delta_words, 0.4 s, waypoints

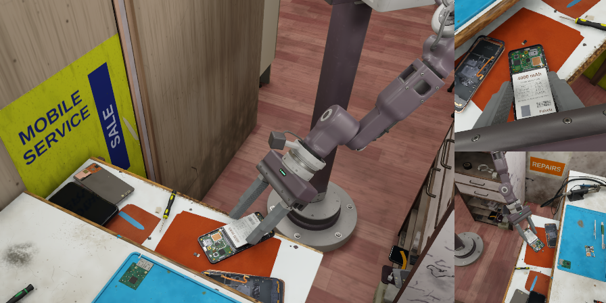R 35 635 470, -62 71 -34, -48 0 88, 55. Camera 663, 0 68 73, 100 0 0

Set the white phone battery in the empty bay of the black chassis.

R down 4 tipaway 0 open 13
